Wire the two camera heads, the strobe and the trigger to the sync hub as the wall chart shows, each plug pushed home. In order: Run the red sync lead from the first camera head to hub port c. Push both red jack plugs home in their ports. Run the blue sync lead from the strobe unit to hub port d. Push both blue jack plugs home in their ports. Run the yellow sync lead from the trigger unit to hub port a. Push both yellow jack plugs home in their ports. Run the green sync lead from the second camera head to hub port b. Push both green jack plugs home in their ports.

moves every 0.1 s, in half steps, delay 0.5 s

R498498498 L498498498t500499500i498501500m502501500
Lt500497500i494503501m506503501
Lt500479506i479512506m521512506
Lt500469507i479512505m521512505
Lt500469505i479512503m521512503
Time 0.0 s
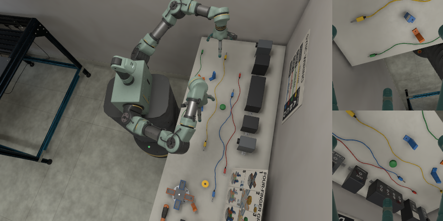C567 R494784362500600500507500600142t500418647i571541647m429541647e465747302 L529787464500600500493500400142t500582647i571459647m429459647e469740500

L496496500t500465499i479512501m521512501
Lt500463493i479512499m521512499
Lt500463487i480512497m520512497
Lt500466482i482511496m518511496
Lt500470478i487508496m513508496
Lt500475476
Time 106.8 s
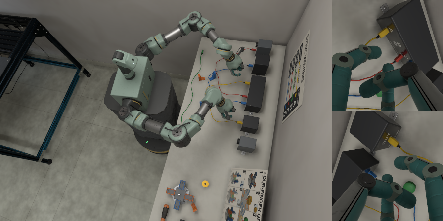C567 R540815360548587486416550523029t500528602i517509646m483509647e466759314 L560816430548587487583450477028t500472602i517491647m483491647e492766496

hold
hold
hold
hold
hold
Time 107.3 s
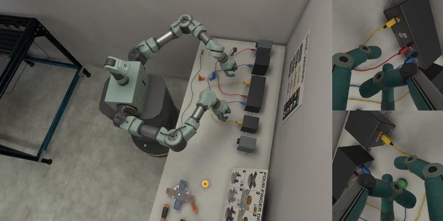C567 R535815359549587489416550520029t500528602i517509646m483509647e463759311 L552815429549587489584450479028t500472602i517491647m483491647e481766494

hold
hold
hold
hold
R494496499 L494496499
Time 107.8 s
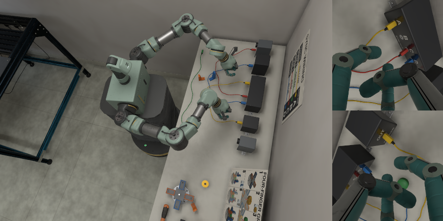C567 R535815360549586488416550520029t500528602i517509646m483509647e464758311 L552814430549586489584450480028t500472602i517491647m483491647e482765494

R487500496500506500500 L489500508500494500500
R475504497500514500500 L483504519500488500500
R454508493500526498500 L469508539500476500500
R433510492500536498500 L456510555500466500500
R410516489499548496500 L439514573500454500500
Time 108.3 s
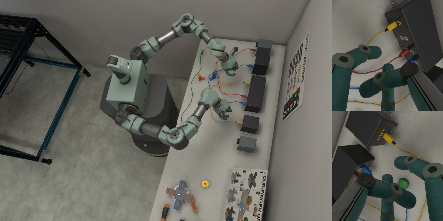C567 R535815360549587488416550520029t500528602i517509646m483509647e464759311 L552815430549587489584450480028t500472602i517491647m483491647e482766494

R396520487497558496500 L429518587500446500500
R389522485498562498500 L424522594500442500500
R387522485498564498500 L425522596500440500500
R387524485498566498500 L425524596500440500500
R385524485498566498500 L423524596500440502500
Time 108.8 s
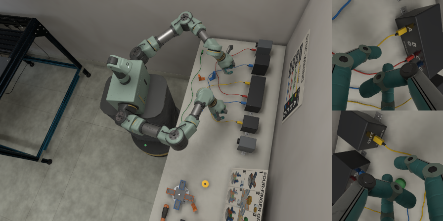C567 R527817359547586481420551533029t500528602i517509646m483509647e463757310 L547817438550586496586450492028t500472602i517491647m483491647e480765498

R385526483496566499500 L421526599502440502500
R383530484496566501500 L421528597502440502500
R383534484496566501500 L421532597502440500500
R383536486498566500500 L421534597500438500500
R383538486496564501500e516542507 L421536597500438500500
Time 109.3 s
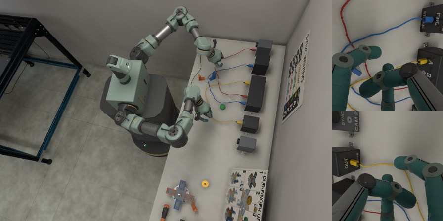C567 R504822355536585461444553564029t500528602i517509646m483509647e463754313 L531822458548586516581450529028t500472602i517491647m483491647e472766510

R383538486496564501500e514552499 L421536597500440502500
R387540485496564501500e511562496 L422540594500442502500
R393544486496560501500e510578486 L428542589500444502500
R411548484496552501500e505586483 L439546575502452500500
R430548487498542500500e501584482 L452546560502460500500
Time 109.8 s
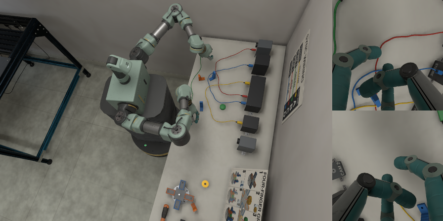C567 R479829352514584447480555581029t500528602i517509646m483509647e466759316 L515829480536587535561450561028t500472602i517491647m483491647e464768521

R455544490500528500500e498564480 L471544538502474500500
R476536492500516500500e498542490 L484534521500484500500
R489522496500508500500e499526494 L493520507
Re499514496 L496508503500498500500
hold
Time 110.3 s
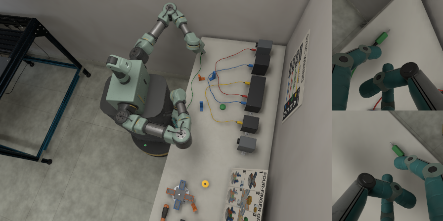C567 R456838349490582444515557581029t500528602i517509646m483509647e468772315 L499839499519587546532450581028t500472602i517491647m483491647e453774531

L498498498
hold
hold
hold
hold
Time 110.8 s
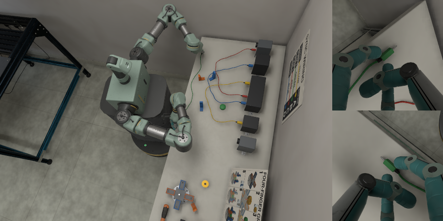C567 R452844348484582445523558578029t500528602i517509646m483509647e468782312 L497845504514587548524450583028t500472602i517491647m483491647e451778533

L499494496
hold
hold
hold
hold
hold
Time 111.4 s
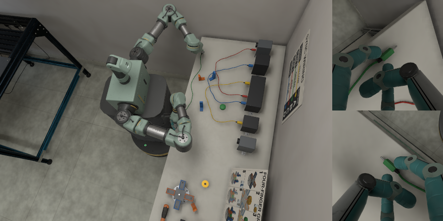C567 R452844348484582445523558578029t500528602i517509646m483509647e468782312 L497845504514587548524450583028t500472602i517491647m483491647e451778533

hold
R506506489 L509506502
R512516479 L518514507
R519528470 L529526511
R518536468 L531534512
R512540477 L522538508
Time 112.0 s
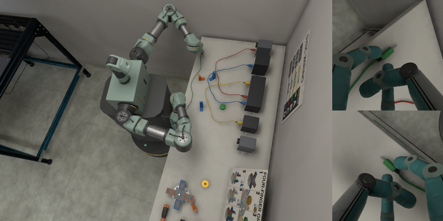C567 R452844348484582445523558578029t500528602i517509646m483509647e468782312 L497845503514587548524450583028t500472602i517491647m483491647e451778532

R506538487502498500500 L511536504
R499528496 L502526500
R498518498 L498516500
R498508498500500500500 L498506498
hold
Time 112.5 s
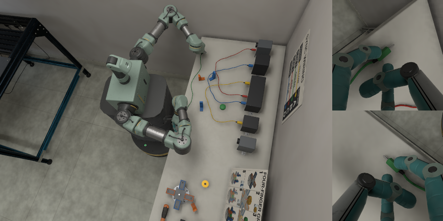C567 R455849344484582445523558578029t500528602i517509646m483509647e467783309 L501849505514587548525450583028t500472602i517491647m483491647e453779531

hold
hold
hold
hold
Li494504500m507503500
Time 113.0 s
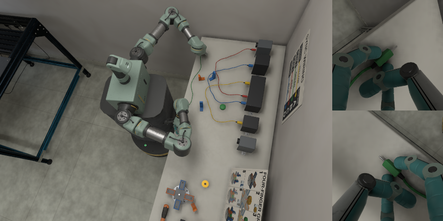C567 R456855343484582445523557579029t500528602i517509646m483509647e466787308 L503855506514587548525450583028t500472602i517491647m483491647e454782531

hold
hold
Li496502499m504502499
Li493502498m506503498
Li491502497m508503497
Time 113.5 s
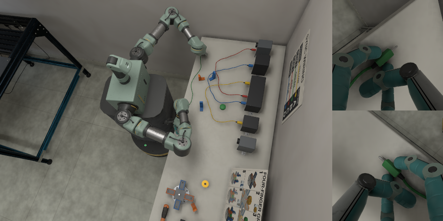C567 R456855343484582445523557579029t500528602i517509646m483509647e466787308 L503855506514587548525450583028t500472602i516491647m483491647e454782531

Li489501496m509503496
Li488501495m511502495
Li487500494m512501494
hold
hold
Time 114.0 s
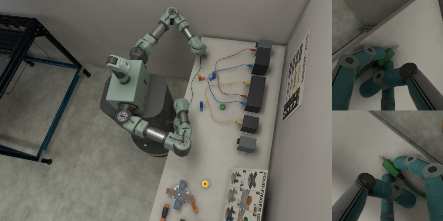C567 R456855343484582445523557579029t500528602i517509646m483509647e466787308 L503855506514587548525450583020t500472602i512494648m488494648e454782531

hold
hold
Ri493496500m507497500
hold
hold
Ri496498500m504498499
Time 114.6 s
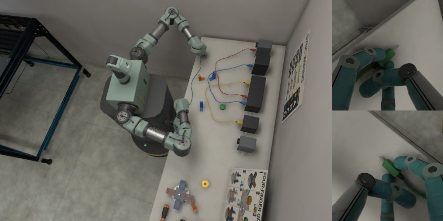C567 R456855343484582445523557579029t500528602i517509646m483509647e466787308 L503855506514587548525450583020t500472602i511494647m488495647e454782531

Ri494498499m506497498
Ri492498498m508497497
Ri490498496m510497496
Ri489499495m512498495
Ri488499494m513498495
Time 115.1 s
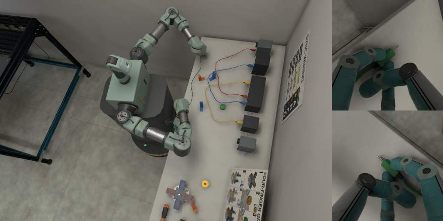C567 R456855343484582445523557579022t500528602i513506647m487507647e466787308 L503855506514587548525450583020t500472602i511494647m488495647e454782531

Ri488500493m514499494
hold
hold
hold
hold
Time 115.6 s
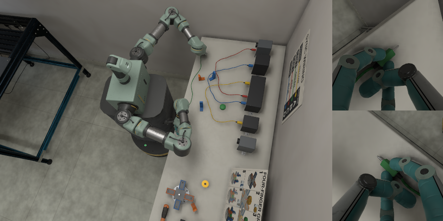C567 R456855343484582445523557579020t500528602i511505648m488505647e466787308 L503855506514587548525450583020t500472602i511494647m488495647e454782531

R498490498 L498488498
R498478498 L498478498
R498456498 L498456498
R498436498 L498436498
R498410500 L498408498
R498388500 L498386498e490444502
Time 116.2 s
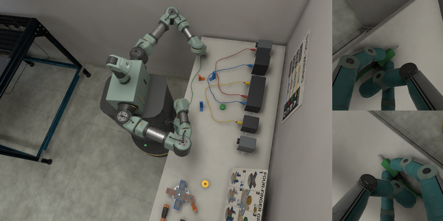C567 R456855343484582445523557579020t500528602i512506646m489506647e466787308 L503855506514587548525450583020t500472602i511494647m488495647e454782531

R498370498 L498368498
R498362498 L498360500
R497360496 L496360499e490426492
R496368499e464376503 L498366498e491422485
R496394499e464394505 L498392498e493430485
